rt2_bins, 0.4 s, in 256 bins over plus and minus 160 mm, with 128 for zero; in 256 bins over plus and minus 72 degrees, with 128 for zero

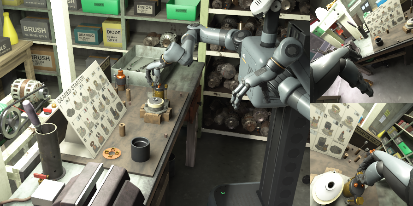R 544 -170 963, 3 -2 -100, 75 -66 4, 5, tips 16 36 123, 24 57 124, 6 58 124, -13 42 57. L 249 422 1176, 0 1 -100, -100 0 0, 96, tips 17 13 122, 29 -106 123, 6 -107 125, -18 -107 121. Base. Camera 676 1584 1848, -7 -87 -49, -100 8 -1

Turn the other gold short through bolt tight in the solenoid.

0 128 128 128 128 128 128 239 126 119 131 129 134 130 128 133 130 128 128 128 128 128 128 128 128 128 0 128 128 128 128 128 128 128 128 128 128 128 128 128 128 128
